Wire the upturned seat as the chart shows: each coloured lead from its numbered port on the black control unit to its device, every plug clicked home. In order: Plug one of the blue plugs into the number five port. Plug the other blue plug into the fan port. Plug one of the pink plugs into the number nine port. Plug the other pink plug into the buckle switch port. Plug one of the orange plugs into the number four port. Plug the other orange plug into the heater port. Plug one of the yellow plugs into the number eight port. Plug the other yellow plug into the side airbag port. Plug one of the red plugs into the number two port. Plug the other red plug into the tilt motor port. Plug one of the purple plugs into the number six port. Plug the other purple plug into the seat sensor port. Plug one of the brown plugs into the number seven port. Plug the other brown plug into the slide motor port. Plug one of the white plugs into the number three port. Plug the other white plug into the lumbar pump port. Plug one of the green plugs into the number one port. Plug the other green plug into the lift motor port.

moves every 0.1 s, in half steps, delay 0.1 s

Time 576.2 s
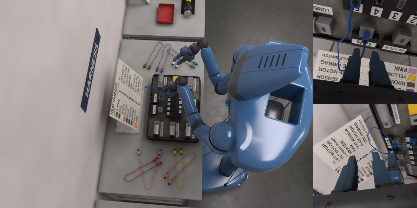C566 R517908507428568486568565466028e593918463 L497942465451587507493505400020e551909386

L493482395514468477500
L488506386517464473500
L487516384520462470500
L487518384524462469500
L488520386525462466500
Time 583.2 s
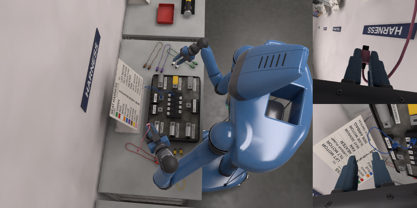C566 R517908507428568486568565466028e593918463 L481818362460534585411505456017e498877309

hold
hold
hold
hold
hold
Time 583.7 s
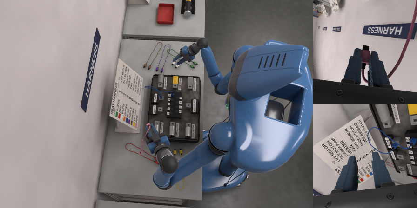C566 R517908507428568486568565466028e593918463 L481818362460534585411505456017e498877309

hold
hold
hold
hold
hold
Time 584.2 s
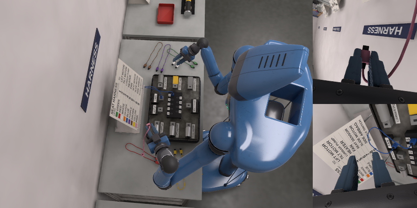C566 R517908507428568486568565466028e593918463 L481818362460534585411505456017e498877309

hold
hold
hold
hold
hold
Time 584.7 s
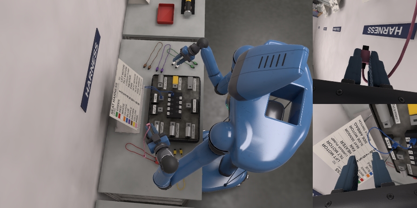C566 R517908507428568486568565466028e593918463 L481818362460534585411505456017e498877309

hold
hold
hold
hold
hold
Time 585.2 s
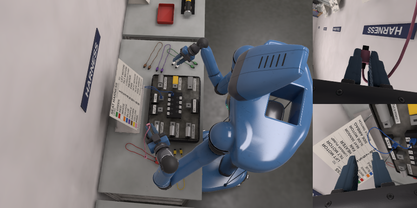C566 R517908507428568486568565466028e593918463 L481818362460534585411505456017e498877309

hold
hold
hold
hold
hold
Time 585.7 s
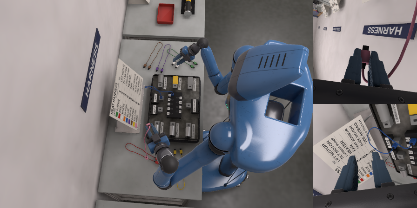C566 R517908507428568486568565466028e593918463 L481818362460534585411505456017e498877309

hold
hold
hold
hold
hold
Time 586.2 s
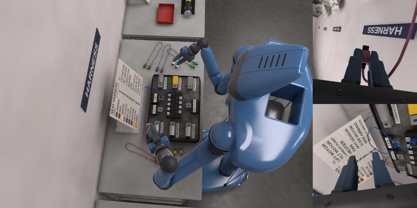C566 R517908507428568486568565466028e593918463 L481818362460534585411505456017e498877309

hold
hold
hold
hold
hold
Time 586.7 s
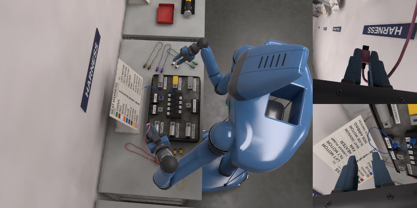C566 R517908507428568486568565466028e593918463 L481818362460534585411505456017e498877309

hold
hold
hold
hold
hold
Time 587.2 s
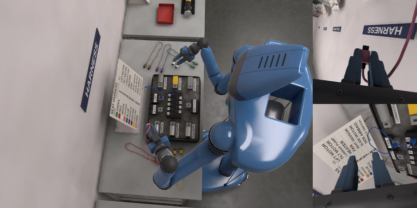C566 R517908507428568486568565466028e593918463 L481818362460534585411505456017e498877309

hold
hold
hold
hold
hold
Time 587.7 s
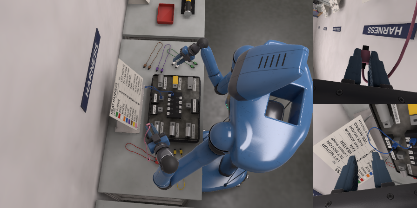C566 R517908507428568486568565466028e593918463 L481818362460534585411505456017e498877309

hold
hold
L506522504505504491500
L509546507508508482500
L512554508511510478500
L514552507511510478500
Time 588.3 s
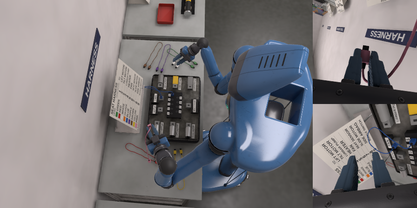C566 R517908507428568486568565466028e593918463 L483826364468533589410517461017e503886312

L516550508511510480500
L519550509511510480500
L522548512509510481500
L522546512509510481500
L524544512511510480500
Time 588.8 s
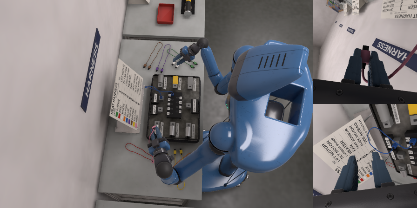C566 R517908507428568486568565466028e593918463 L488840367482528594412538472017e516900320

L525542513511510480500
L527540513511510480500
L529540512511508480500
L531538513513508479500
L531540513513508479500
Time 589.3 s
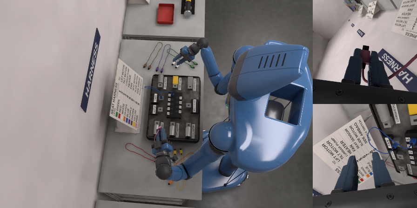C566 R517908507428568486568565466028e593918463 L496851370495519598419557485017e532911328

L516558508513500473500
L503582507512490467500
L504608520508484462500
L512624540500486463500
L521618571488494477500
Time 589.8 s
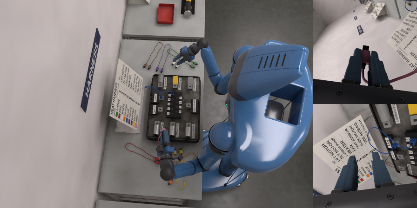C566 R517908507428568486568565466028e593918463 L499876376492511599442580486017e561920342

L525602598477502492500
L527588612470510506500
L527578617466516518500
L527574619465522532500
L527572619467526540500
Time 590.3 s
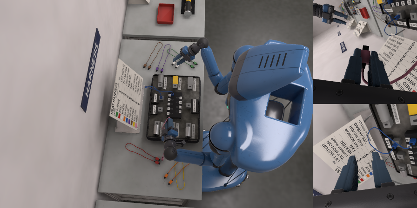C566 R517908507428568486568565466028e593918463 L507902407500537593433569472017e576919344

L528570620469530545500
L526566621470532549500
L527566623473534550500
L527566623475534549500
L526568621477534544500
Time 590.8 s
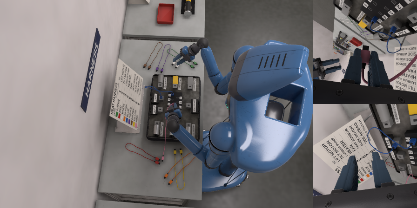C566 R517908507428568486568565466028e593918463 L515922440504563578404525485017e566920345

L525572617477532540500
L524582605477528533500
L521588589478522524500
L514576561479514511500
L506556534484508502500
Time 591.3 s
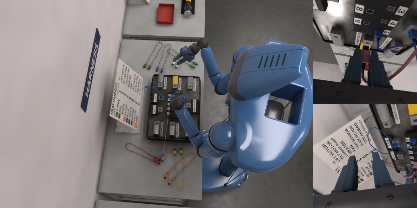C566 R517908507428568486568565466028e593918463 L521946465503579561400499506017e557918361

L500530515493504499500
hold
hold
hold
hold
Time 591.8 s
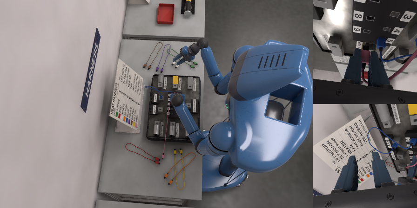C566 R517908507428568486568565466028e593918463 L521950467505581558400500508017e556917364

hold
L501498502
L499498503
hold
L500498500
hold
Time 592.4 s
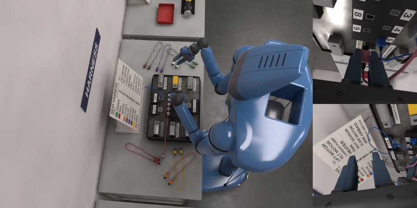C566 R517908507428568486568565466028e593918463 L521950467505581558400500508017e556917364

hold
L504516498502502499500
L505534496
L503540497502502499500
L501536497
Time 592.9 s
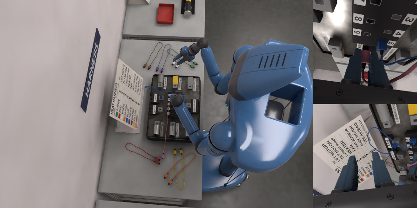C566 R517908507428568486568565466028e593918463 L522954467505581559400500509017e557918363

L499524498
L500514500
hold
hold
hold
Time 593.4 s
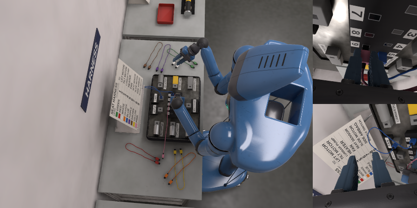C566 R517908507428568486568565466028e593918463 L522959467506580559400501509017e557918362

hold
hold
L501500497
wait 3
L498500501
hold
L498504501
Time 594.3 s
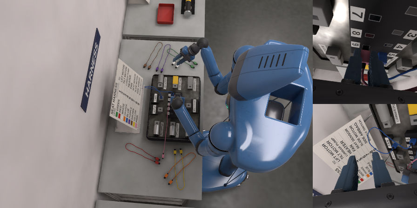C566 R517908507428568486568565466028e593918463 L522959467506580559400501509017e557918362

L498508501
L500512500
L499518498
L499528498
L499536498
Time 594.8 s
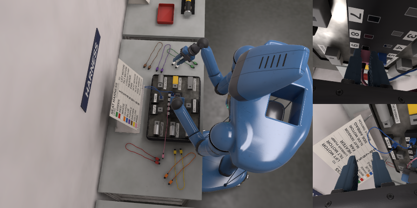C566 R518907507428568486568565466028e593918463 L522961467506580560400500509017e557918362

L499528498
hold
hold
L499510498
L499504498496500500510
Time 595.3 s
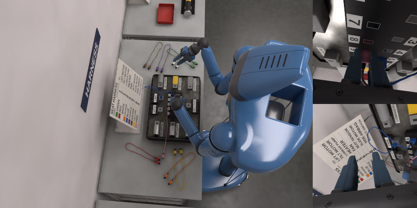C566 R518908507428568486568565466028e593918463 L522962467506579560400500509017e557918362

L500502500496500500507
hold
hold
L500494496
L499470483
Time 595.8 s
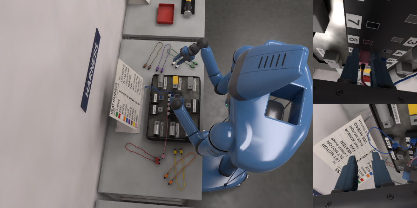C566 R517908507428568486568565466028e593918463 L521962466506581559400501509024e557918362

L498444468
L494422455
L493410442499502503540
L493416425490512517540
L490434407478522531540
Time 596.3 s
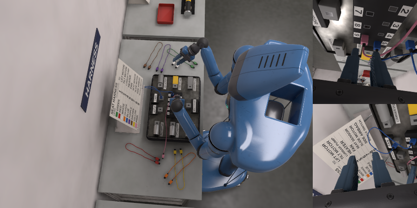C566 R517908507428568486568565466028e593918463 L520942452503582556401495513024e559919356

L485468391471530540540
L483500379463534546540
L482516378456538546532
L481522376449540545500
L482524373446540542500
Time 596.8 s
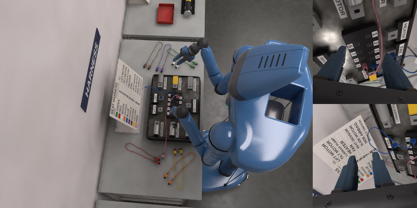C566 R517908507428568486568565466028e593918463 L515940420480594527420469551070e566920345

L483524375442538539500
L481526376441534535500
L481530376441532529500
L483540379445526523500
L483550390451520518500
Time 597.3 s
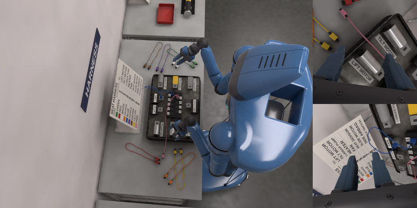C566 R517908507428568486568565466028e593918463 L510948387455588488449486585070e577918328

L489558420463514511500
L494558455476508505500
L498536479486504503500
L500512494
L500502500
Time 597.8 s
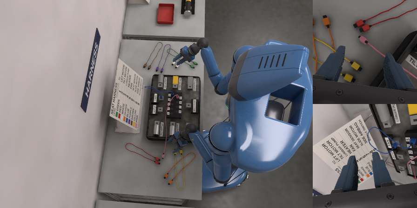C566 R517908507428568486568565466028e593918463 L509959375449582474456501590070e580916322

hold
L498498496503498501484
L487486484511480500500
L474472469518460497500
L468464464525442498500
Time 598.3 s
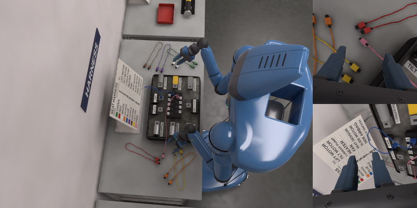C566 R517908507428568486568565466028e593918463 L506956371453584473443494582054e582916325

L464462461530430500500
L461462458533426501500
L460464456531430502500
L464484461523442503500
L472504468516458502500
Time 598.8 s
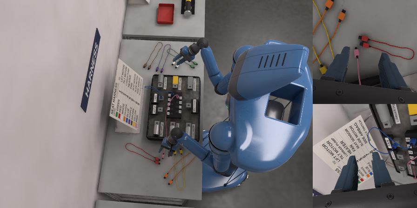C566 R517908507428568486568565466028e593918463 L495948360470592474406477527054e579919338

L486508482509478501500
L495502493
hold
hold
hold
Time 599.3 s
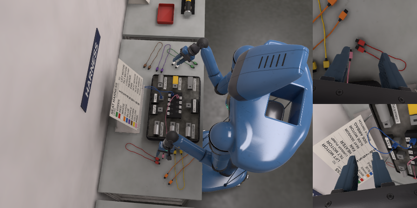C566 R517908507428568486568565466028e593918463 L493949358472593475404476517054e578919339

hold
B501496500
B504485501
B507472502
B508465503
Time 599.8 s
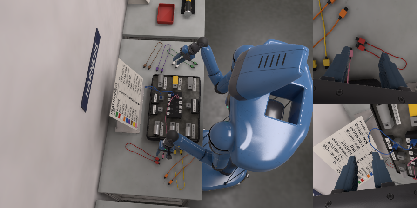C566 R517907511428569487568565467028e593918469 L494949362472593475404476516054e579919346

B507469502
B504483501
hold
hold
L498530473499500492478 B500500500
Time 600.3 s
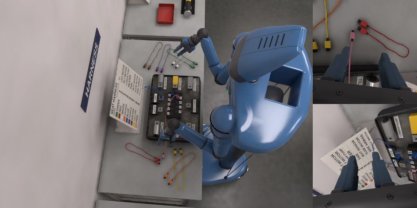C566 R518908523428568485568565466028e594918478 L495949373472592474404476516054e580919354

L498554486494500485500
L500570504488502477500
L500578511484502470500
L500574504487502477500
L500560496494502485500
